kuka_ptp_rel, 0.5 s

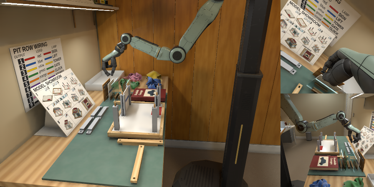R joints -8 26 87 4 -75 -5, 731 126 218, 1 1 -100, 97 24 1, 4, tips 20 45 148, 31 68 149, 8 69 149, -13 48 79. Torso joints 843. Base. Camera 26 1300 581, 36 -86 -36, -93 -37 -3

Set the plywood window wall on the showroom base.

PTP_REL {A1 5.92, A2 9.02, A3 -22.40, A4 4.13, A5 12.03, A6 -7.73}
GRIP(8.1)
